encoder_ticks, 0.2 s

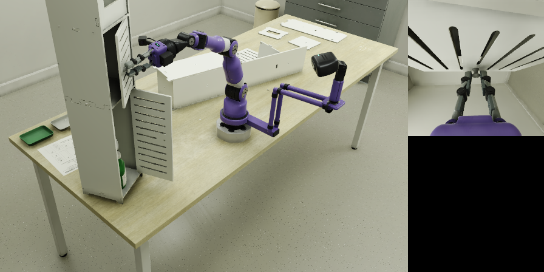R joints -8 17 55 13 26 78, 523 22 497, 99 -6 -13, -14 -12 -98, 17. Camera 1178 879 1043, -61 -54 -59, -68 74 2
1956,2240,2669,2191,2339,2940,17

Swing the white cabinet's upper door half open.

1949,2147,2796,2155,2304,2917,14
